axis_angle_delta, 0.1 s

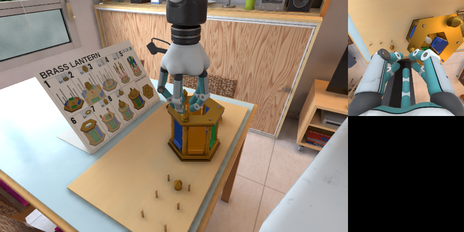R 451 43 231, 0 0 -100, -68 -74 0, 32, tips 0 -24 147, 23 -7 146, 14 19 147, -14 19 146, -23 -7 147. Camera 146 329 488, 63 -52 -58, -64 -77 -1

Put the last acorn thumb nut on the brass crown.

position: -1.1 1.3 -1.6; rotation: 0.02 0.02 1.00 22.5; gripper: 3.2; thumb: 0.0 0.1 0.0; index: 0.0 0.0 0.0; middle: 0.0 0.0 0.0; ring: 0.0 0.0 0.0; little: 0.1 -0.1 0.0
